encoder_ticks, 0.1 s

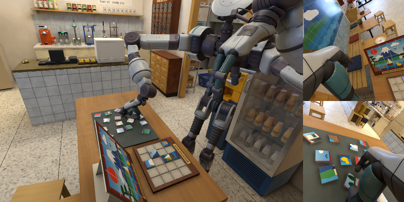R joints 103 49 -128 119 -137 84 -41, 571 -291 31, -1 -1 -100, 58 -81 0, 29, tips 24 24 133, 25 92 135, 9 54 92. L joints 85 56 -38 114 65 -103 42, 647 303 506, 0 0 -100, -100 0 0, 119, tips 22 14 152, 30 -130 154, 6 -130 154. Torso joints 544. Base. Camera 1091 474 666, -60 -65 -47, -75 66 5
3222,2605,596,3397,487,3008,1576,29,24,24,133,25,92,135,9,54,92,3012,2679,1613,3348,2790,877,2528,119,22,14,152,30,-130,154,6,-130,154,544,0,0,2048

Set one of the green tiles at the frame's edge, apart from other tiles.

3214,2601,601,3390,496,3016,1594,29,24,24,133,24,93,135,9,54,92,3012,2679,1613,3347,2790,877,2528,119,22,14,152,30,-130,154,6,-130,154,544,0,0,2048
